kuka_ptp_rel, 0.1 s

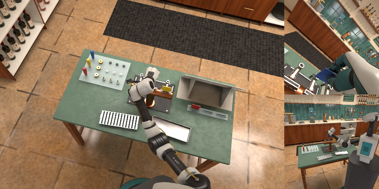R joints 52 -3 67 -40 -76 33, 675 -311 337, 17 -29 -94, 75 -58 32, 0, tips 14 39 124, 24 52 125, 5 53 125, -10 43 55, -22 42 50. Torso joints 437. Base. Camera 63 122 1552, 38 -24 -89, -43 -90 6

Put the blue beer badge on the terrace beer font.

PTP_REL {A1 0.84, A2 -1.94, A3 -3.68, A4 -2.75, A5 1.39, A6 3.10}
